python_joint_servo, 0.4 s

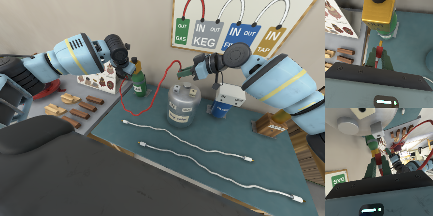R joints 104 14 -72 74 103 -50 150, 597 107 333, 14 83 -54, -99 16 0, 17. L joints 109 58 -84 95 62 -83 33, 599 412 244, 38 26 -89, -2 -96 -28, 17. Torso joints 437. Base. Camera 168 28 604, 60 23 -77, 37 -93 0
right.servo_j([1.815, 0.242, -1.262, 1.292, 1.790, -0.878, 2.614])
right.gripper.move(0.017)
left.servo_j([1.896, 1.012, -1.471, 1.657, 1.081, -1.450, 0.583])
left.gripper.move(0.017)
torso.move(0.437)
base.move(0.000, 0.000, 0.000)

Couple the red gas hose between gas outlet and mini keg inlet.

right.servo_j([1.782, 0.259, -1.285, 1.343, 1.747, -0.840, 2.637])
right.gripper.move(0.000)
left.servo_j([1.892, 0.975, -1.465, 1.553, 1.089, -1.430, 0.529])
left.gripper.move(0.000)
